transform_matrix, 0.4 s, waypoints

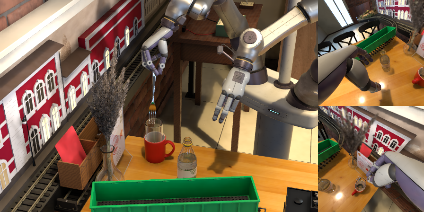R 668 -48 1098, 10 34 -94, 83 -54 -11, 0, tips 16 47 136, 23 59 138, 6 59 137, -11 28 78. L 600 185 1015, 17 -23 -96, -81 -58 0, 76, tips 16 -5 137, 27 -98 138, 5 -98 138, -11 -31 88. Camera 1638 1093 1834, -56 -66 -51, -76 65 -1
right matrix: 0.543 0.833 0.100 0.668 0.770 -0.542 0.337 -0.048 0.335 -0.106 -0.936 1.098; gripper: 0.000; thumb: 0.016 0.047 0.136; index: 0.023 0.059 0.138; middle: 0.006 0.059 0.137; ring: -0.011 0.028 0.078
left matrix: 0.559 -0.812 0.169 0.600 -0.779 -0.584 -0.228 0.185 0.284 -0.004 -0.959 1.015; gripper: 0.076; thumb: 0.016 -0.005 0.137; index: 0.027 -0.098 0.138; middle: 0.005 -0.098 0.138; ring: -0.011 -0.031 0.088

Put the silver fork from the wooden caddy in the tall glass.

right matrix: 0.552 0.830 0.075 0.659 0.778 -0.545 0.311 -0.052 0.299 -0.114 -0.947 1.076; thumb: 0.017 0.048 0.135; index: 0.023 0.056 0.137; middle: 0.005 0.059 0.137; ring: -0.011 0.029 0.078
left matrix: 0.559 -0.812 0.169 0.600 -0.779 -0.584 -0.228 0.185 0.284 -0.005 -0.959 1.015; gripper: 0.077; thumb: 0.016 -0.004 0.137
